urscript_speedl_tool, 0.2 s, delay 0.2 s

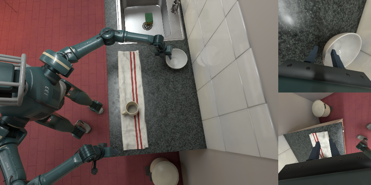R -154 990 -74, 38 92 -4, -92 38 -7, 30. L 183 1099 544, 37 93 -6, 91 -37 -16, 44. Camera 1153, -1 97 26, 100 1 0

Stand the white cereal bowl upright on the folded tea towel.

speedl(in_tool([0.000, 0.000, 0.000, 0.00, 0.00, 0.00]), a=5) # right
rq_move(186) # right
speedl(in_tool([0.000, 0.001, -0.004, 0.00, 0.00, 0.00]), a=5) # left
rq_move(246) # left
